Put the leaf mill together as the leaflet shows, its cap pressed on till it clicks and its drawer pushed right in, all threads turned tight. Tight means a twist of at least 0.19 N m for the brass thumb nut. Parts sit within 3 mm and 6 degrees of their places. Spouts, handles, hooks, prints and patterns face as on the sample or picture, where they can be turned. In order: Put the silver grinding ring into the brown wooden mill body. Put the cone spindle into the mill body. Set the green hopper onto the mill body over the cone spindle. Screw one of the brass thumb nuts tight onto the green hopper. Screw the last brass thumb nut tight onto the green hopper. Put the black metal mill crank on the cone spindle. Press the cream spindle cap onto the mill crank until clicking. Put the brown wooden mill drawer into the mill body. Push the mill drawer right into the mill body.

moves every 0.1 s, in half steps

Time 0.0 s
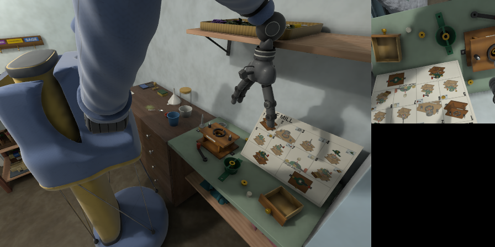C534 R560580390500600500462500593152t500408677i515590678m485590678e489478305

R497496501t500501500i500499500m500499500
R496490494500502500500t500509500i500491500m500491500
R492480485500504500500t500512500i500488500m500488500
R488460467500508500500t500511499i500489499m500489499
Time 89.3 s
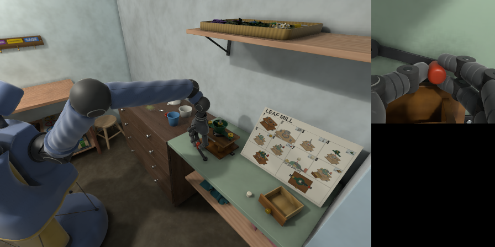C534 R516665439497600506445494583008t500484676i515515677m485515677e422560377

R504448493498512499500
R517422480498536499500
R529408469496560501500
R536408466495574503500e501480557
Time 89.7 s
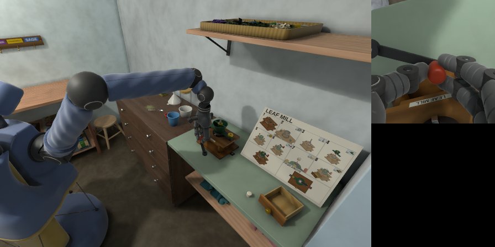C534 R521648435498600505474495596008t500484676i515515677m485515677e420555381

R540414469496578501500e501474574
R542426476496580501500e503474583
R542438482496580501500e513486584
R545452491496578499500e522498583
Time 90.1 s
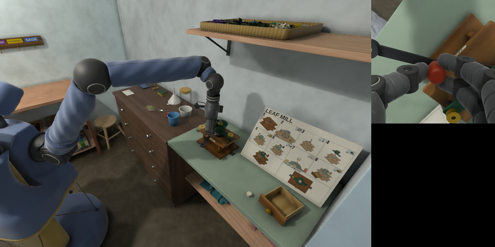C534 R530633430499600503533497594008t500484676i515515677m485515677e419549397

R547462496494578498500e525506584
R547466498494580498500e525512584
R544466500497580497500e533520580
R545466498497580497500e537530581
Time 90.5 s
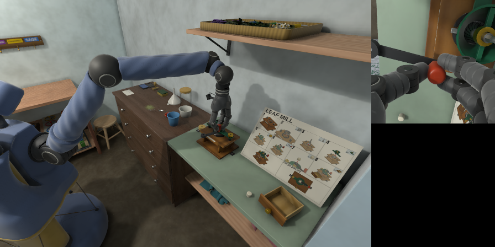C534 R541626430501600500580499560008t500484676i515515677m485515677e423550414

R545466498499578496500e539530580
R542468499499578496500e539534576
R540470498497580495500e543544575
R535476501497580495500e544548565
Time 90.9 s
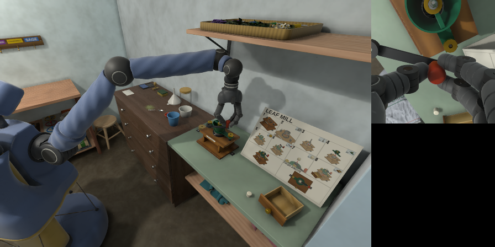C534 R550620431503600498600497506008t500484676i515515677m485515677e430556431

R531482502499580496500e545554555
R525484502500580494500e540552545
R518488502500578494500e541556541
R514494502500568494500e542558539
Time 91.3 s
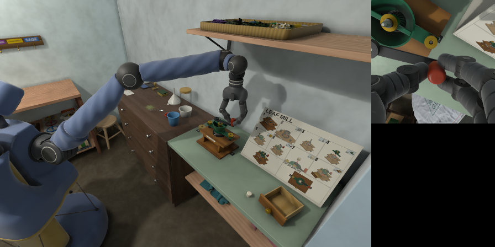C534 R556618431504600496589494455008t500484676i515515677m485515677e437564441

R514500502499556496500e540556532
R506502500501534498500e529540520
R499498497
hold
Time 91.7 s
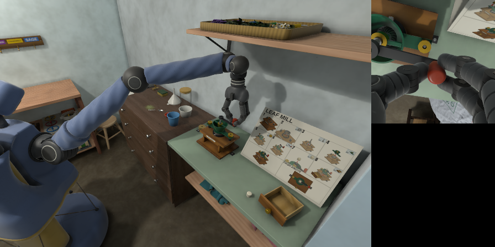C534 R558618432505600495574493433008t500484676i515515677m485515677e440570445

hold
hold
hold
R496498499
R496498499
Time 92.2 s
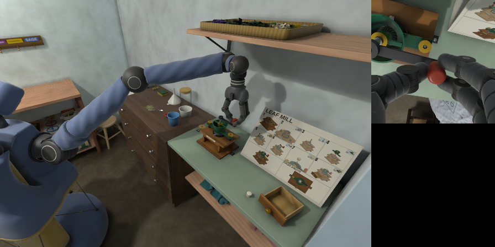C534 R558618432505600495574493433008t500484676i515515677m485515677e440570445

hold
hold
R496502501503502499500
R495508503
R497514501
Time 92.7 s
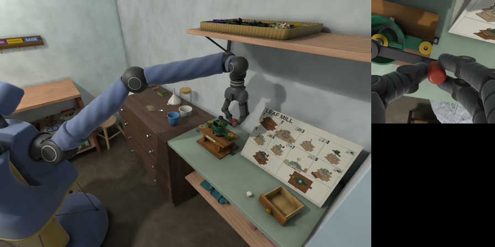C534 R558619432506600496573493432008t500484676i515515677m485515677e441570444

R498518499e511512487
R496520499e509508480
R496516499e507506479
R499512502502494501500e509508486
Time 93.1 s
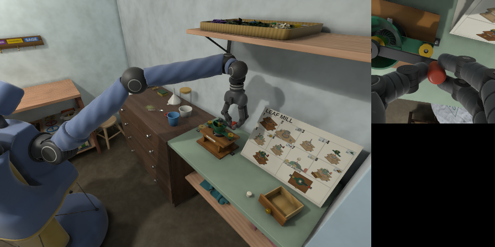C534 R558624433505600496573493432008t500484676i515515677m485515677e441569439

R503508503502490501500e507510490
R501504503501492498500e509512497
Re510514501
R496496499
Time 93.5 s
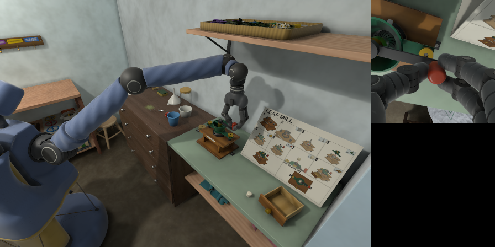C534 R559626433506600497577494436008t500484675i515515677m485515677e440569437

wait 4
R496496499
hold
hold
Rt500522489i500483493m500482492
Rt500508497i500494498m500493498
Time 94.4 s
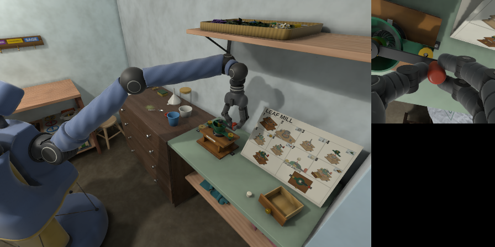C534 R559625433506600497577493436009t500484676i515515677m485516678e440568437

Rt500499500i500501500m500501500
Rt500498500i500502500m500502500
Rt500497500i500503500m500503500
Rt500497500i500504500m500503500
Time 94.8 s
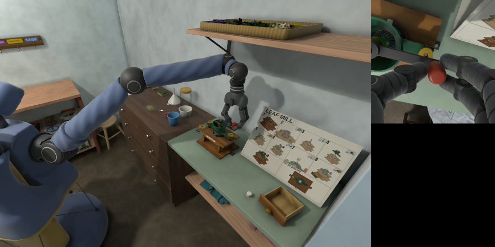C534 R559625433506600497577493436015t500481676i515518678m485519678e440568437

Rt500493500i500508500m500507500
Ri500508500m500507499
Ri500504501m500504500
hold
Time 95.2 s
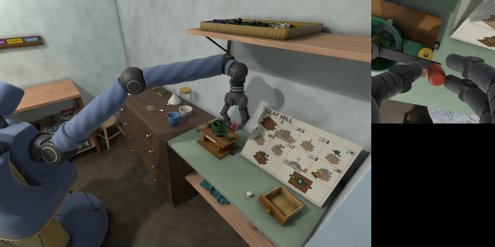C534 R559625433506600497577493436028t500475676i515525678m485525678e440568437

R496494499
R496482499t500499501
R496468494500498500500
R494466479500488500500
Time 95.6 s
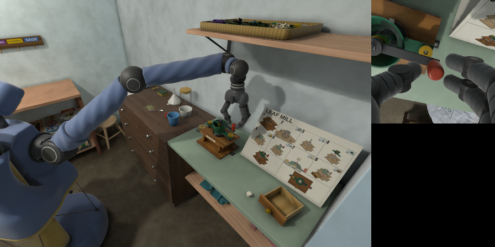C534 R559621433506600497578494437029t500473677i515525679m485525678e440568440

R493476462500474500500t500499500i500501500
R491500443502460501500
R491524432500448500500
R492538422500442500500e505500413
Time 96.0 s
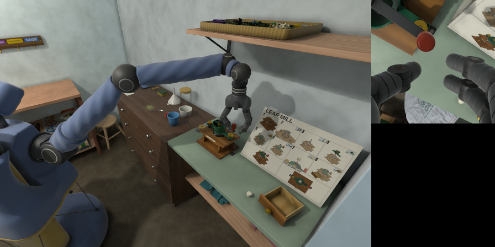C534 R558624420506600499594494465030t500473677i515526679m485525678e436563428

R490544413500438500500e510510411
R495552406500436500500
R500554401500440500500
R506552403498446499500
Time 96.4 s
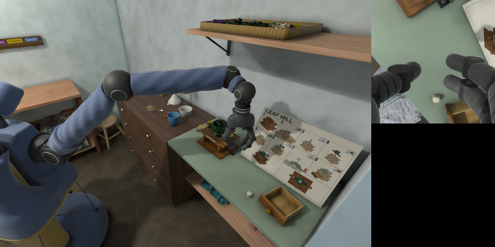C534 R558635400506600502599494510030t500473677i515526679m485525678e435563408

R512556403498452499500
R517558402499456497500
R519558403499460497500
R517556402499460497500
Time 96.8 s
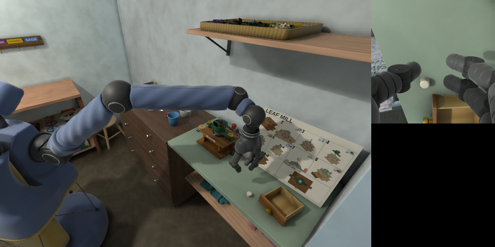C534 R562648379505600503591494541030t500473677i515526679m485525678e437568396

R518556405499462497500
R516556413499468497500
R510552444499480497500
R504542474499490497500
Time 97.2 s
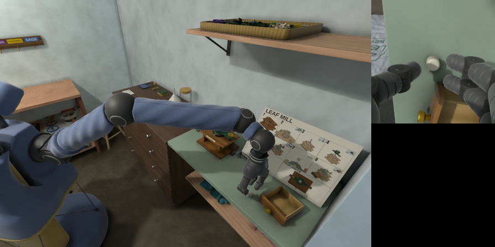C534 R565661364505600505580493559030t500473677i515526679m485525678e440576388

R498520493
hold
R497494501
hold
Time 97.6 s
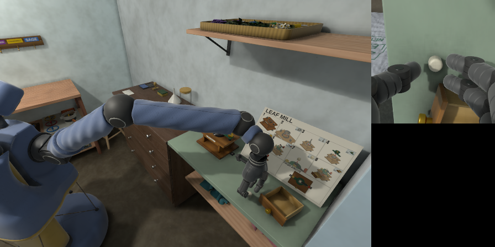C534 R565662363506600504580493559030t500473677i515526679m485525678e440576386

hold
hold
R499496502
hold
hold
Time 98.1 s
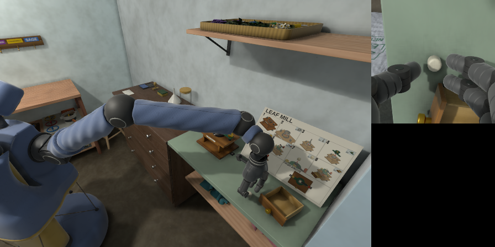C534 R565662363506600504580493559030t500473677i515526679m485525678e441577386

hold
R497502501t500501500i500498500
R497508501t500506498i500495498m500496499
R497516501t500503500i500497500m500497500
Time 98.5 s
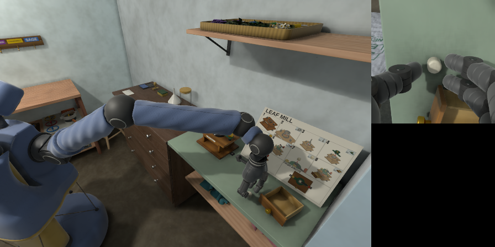C534 R565664364506600504580493559025t500476676i515523678m485524678e441577386

R497520501t500505499i500495499m500496499
R497516501500498500500t500499500i500501500m500501500
R498510499t500499500i500501500m500500501
R498504499m500501501
